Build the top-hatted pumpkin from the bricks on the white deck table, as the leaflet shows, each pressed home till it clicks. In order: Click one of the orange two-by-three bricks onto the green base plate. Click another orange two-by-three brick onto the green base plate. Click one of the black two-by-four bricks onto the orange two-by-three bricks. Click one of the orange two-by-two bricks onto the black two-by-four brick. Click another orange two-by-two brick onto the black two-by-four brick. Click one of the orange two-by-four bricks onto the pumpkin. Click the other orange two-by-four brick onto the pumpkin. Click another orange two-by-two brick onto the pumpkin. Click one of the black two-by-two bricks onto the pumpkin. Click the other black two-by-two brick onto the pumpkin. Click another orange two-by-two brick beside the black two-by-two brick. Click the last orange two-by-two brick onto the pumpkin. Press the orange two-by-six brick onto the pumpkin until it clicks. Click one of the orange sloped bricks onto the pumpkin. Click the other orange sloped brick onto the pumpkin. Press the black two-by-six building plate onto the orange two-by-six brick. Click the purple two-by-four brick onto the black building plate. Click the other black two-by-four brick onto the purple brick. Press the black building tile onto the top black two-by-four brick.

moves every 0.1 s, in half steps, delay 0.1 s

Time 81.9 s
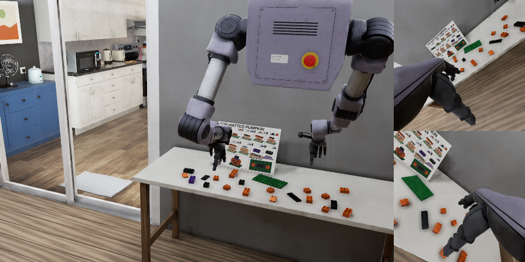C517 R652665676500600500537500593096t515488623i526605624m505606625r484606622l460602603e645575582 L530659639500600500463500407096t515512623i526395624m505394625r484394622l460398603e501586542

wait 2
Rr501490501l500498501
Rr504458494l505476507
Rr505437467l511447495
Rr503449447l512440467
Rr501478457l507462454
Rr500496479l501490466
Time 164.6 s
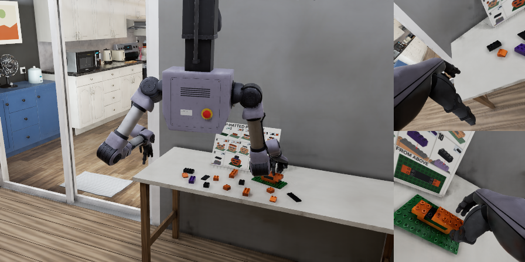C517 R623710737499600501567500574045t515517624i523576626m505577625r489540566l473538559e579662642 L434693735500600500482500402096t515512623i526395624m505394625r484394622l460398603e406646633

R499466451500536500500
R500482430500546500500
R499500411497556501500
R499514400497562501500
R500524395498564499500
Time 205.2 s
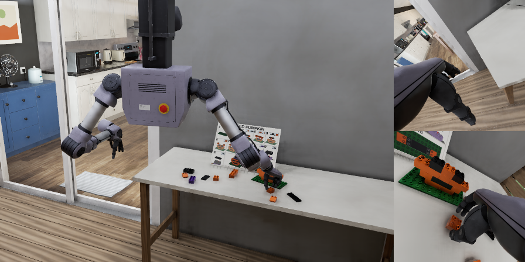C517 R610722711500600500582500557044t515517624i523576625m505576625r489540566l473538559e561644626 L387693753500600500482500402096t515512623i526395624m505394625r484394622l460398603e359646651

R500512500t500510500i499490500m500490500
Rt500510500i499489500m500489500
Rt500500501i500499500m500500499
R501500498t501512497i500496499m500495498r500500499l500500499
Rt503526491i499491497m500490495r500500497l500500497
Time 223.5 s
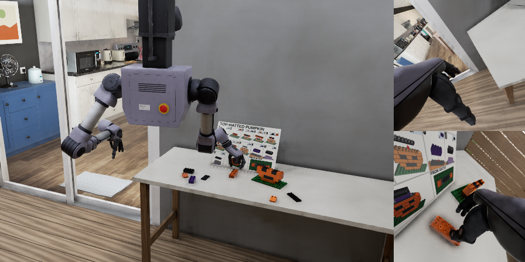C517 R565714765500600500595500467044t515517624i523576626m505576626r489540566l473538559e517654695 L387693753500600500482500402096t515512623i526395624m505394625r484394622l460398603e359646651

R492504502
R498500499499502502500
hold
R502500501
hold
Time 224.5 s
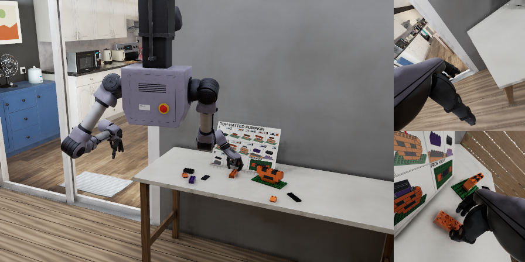C517 R564719766500600500593500463044t515517624i523576626m505576626r489540566l473538559e516652699 L387693753500600500482500402096t515512623i526395624m505394625r484394622l460398603e359646651

R499530502t500505500i499494500m500494500
R500522500t500508500i499491500m500491500
R500512500t500510500i499489500m500490500
Rt500511500i499494500m500494500
Rt500500499i500498499m500499499
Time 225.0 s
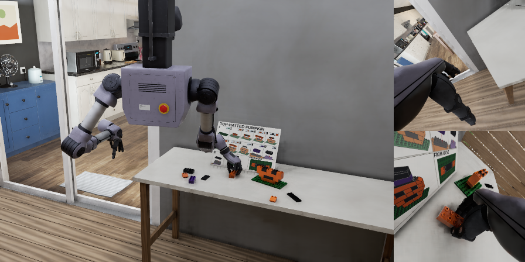C517 R564725766500600500593500463028t515524625i522567626m505568626r489540566l473538559e517651701 L387693753500600500482500402096t515512623i526395624m505394625r484394622l460398603e359646651

Rt501513496i499493497m500494497r500500498l500500499
Rt503525491i499486495m500487494r500500497l500500497
Rt504535487i499483494m500484493
R500498500t504533487r500500497
R500484500500496500500t504533487i499482494m500484493r500500497l500500498
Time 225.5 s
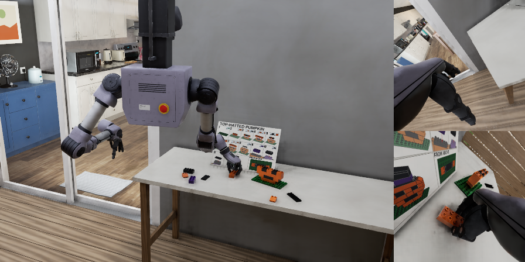C517 R564725766500600500593500463026t515526624i522566625m505566625r489540563l473538557e517651701 L387693753500600500482500402096t515512623i526395624m505394625r484394622l460398603e359646651

R503464499500488500500l500500498
R509440496500474500500r500500497l500500498
R521420492500462500500l500500498
R538416483500454500500
R554420476500448500500r500501498l500501498
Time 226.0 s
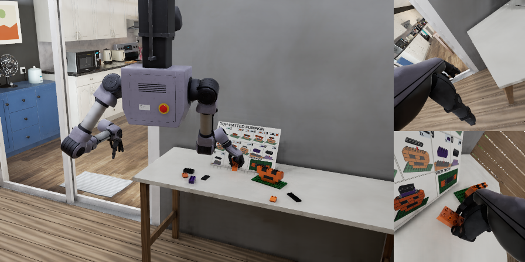C517 R567710765499600500599501484025t515526624i522566625m505567625r489540559l473538554e516656692 L387693753500600500482500402096t515512623i526395624m505394625r484394622l460398603e359646651

R574440470500444500500
R590456463500440500500
R606470456501438498500r500501498l500501499
R612480453501436498500
R612488453500436500500
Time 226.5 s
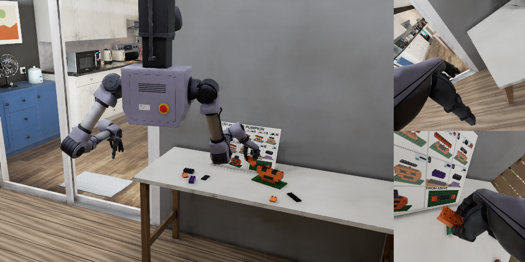C517 R589697755500600500593500537025t515526624i522566625m505567625r488542556l472539552e535660672 L387693753500600500482500402096t515512623i526395624m505394625r484394622l460398603e359646651

R608494455500440500500
R591502461502450501500
R571510470502460501500
R544514482502476501500
R522514490502488501500
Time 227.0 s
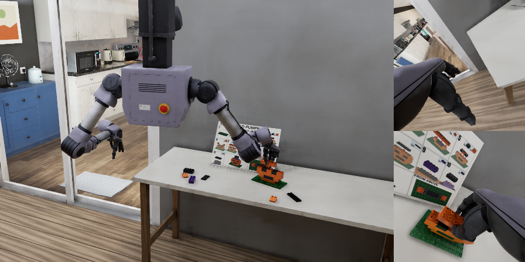C517 R613697745500600500565500576025t515526624i522566625m505567625r488542556l472539552e567646650 L387693753500600500482500402096t515512623i526395624m505394625r484394622l460398603e359646651

R509508496
R504502498500500500500
hold
hold
R500502500
hold
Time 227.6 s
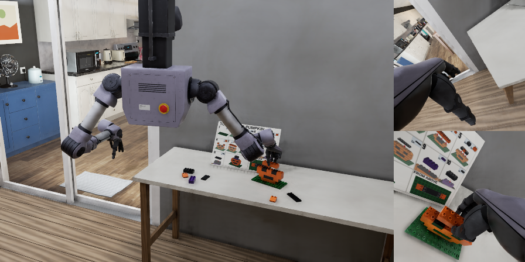C517 R615699744500600500563500578025t515526624i522566625m505567625r488542556l472539552e569644648 L387693753500600500482500402096t515512623i526395624m505394625r484394622l460398603e359646651

hold
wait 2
R500508500500498500500
R498514499
R498518499
R501516498
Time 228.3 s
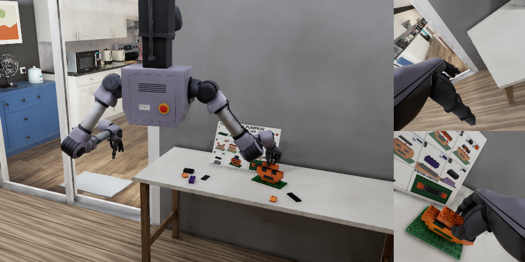C517 R614701744499600500562500578025t515526624i522566625m505567625r488542556l472539552e568645649 L387693753500600500482500402096t515512623i526395624m505394625r484394622l460398603e359646651

R501512498
R500508500
R497512498499500502500
R496514495
R495520492496500502500
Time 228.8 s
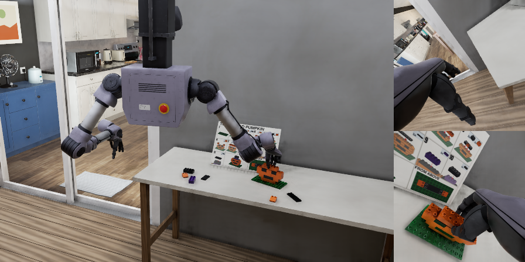C517 R615703743499600500562500578025t515526624i522566625m505566625r488542556l472539552e567646649 L387693753500600500482500402096t515512623i526395624m505394625r484394622l460398603e359646651

R493524491
R493524491
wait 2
R496512495499500502500t502517496i499491498m500492498
R498502499500500500500t500501500i500500501m500499500
R498502499t500499500i500501500m500501500
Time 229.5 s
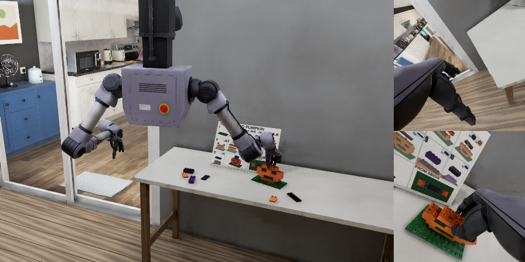C517 R615704743499600500562501579026t515526624i522566625m505566624r488542556l472539552e567646650 L387693753500600500482500402096t515512623i526395624m505394625r484394622l460398603e359646651

hold
Rt500500499i500500499m500500499
R500502500t500499500i500501500m500501500
Rt500495500i500505500m500505500r500500501
Rt500494500i501507500m500507500r500499505l500499504
Rt500496500i500505500m500505500
